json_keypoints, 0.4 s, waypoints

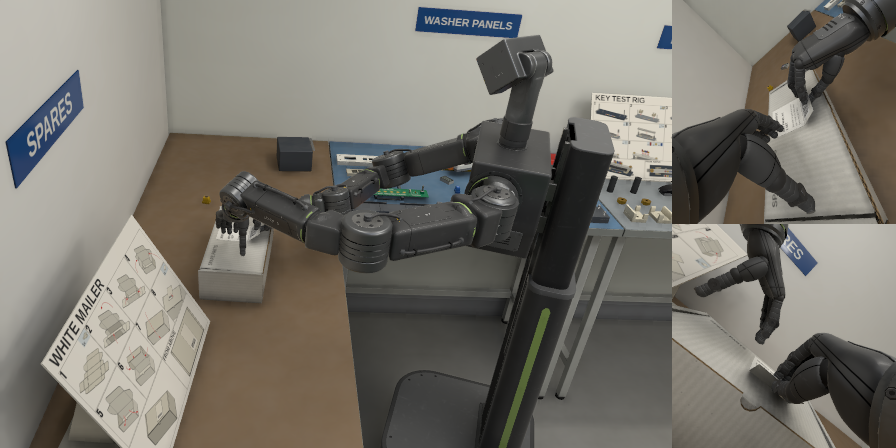R 608 155 908, 62 19 -76, 72 23 65, 0, tips 13 33 104, 17 43 105, 4 43 105, -10 41 102, -23 40 91. L 618 261 927, -1 1 -100, -59 81 1, 81, tips 13 10 103, 18 -90 104, 3 -89 105, -11 -90 102, -24 -88 86. Base. Camera 128 1381 1709, 19 -84 -51, -96 -27 8
{"right": {"points": [533.1, 131.9, 998.6, 600.6, 153.0, 901.1, 615.0, 157.6, 914.2], "thumb": [12.9, 32.6, 104.1], "index": [17.4, 42.6, 104.7], "middle": [3.9, 42.7, 105.2], "ring": [-10.3, 41.3, 102.5], "little": [-23.1, 40.0, 91.3]}, "left": {"points": [618.4, 260.7, 1046.6, 588.1, 302.2, 927.1, 647.0, 220.7, 926.2], "thumb": [12.8, 10.3, 103.3], "index": [18.1, -89.7, 103.6], "middle": [3.2, -89.4, 105.3], "ring": [-11.0, -90.4, 102.4], "little": [-23.6, -87.7, 85.9]}, "base": [0.0, 0.0, 0.000]}

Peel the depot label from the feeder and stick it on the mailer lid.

{"right": {"points": [534.7, 133.1, 997.9, 599.1, 153.1, 898.1, 614.0, 157.8, 910.6], "thumb": [12.9, 36.4, 103.0], "index": [17.4, 40.4, 104.6], "middle": [3.1, 41.1, 104.4], "ring": [-10.8, 40.2, 101.5], "little": [-23.2, 40.0, 91.3]}, "left": {"points": [652.9, 214.4, 1033.5, 621.6, 260.6, 916.0, 677.8, 177.3, 911.3], "thumb": [12.8, 10.4, 103.4], "index": [18.1, -89.6, 103.7], "middle": [3.1, -89.6, 105.3], "ring": [-10.9, -90.4, 102.4], "little": [-23.6, -87.9, 85.8]}, "base": [0.0, 0.2, 0.000]}
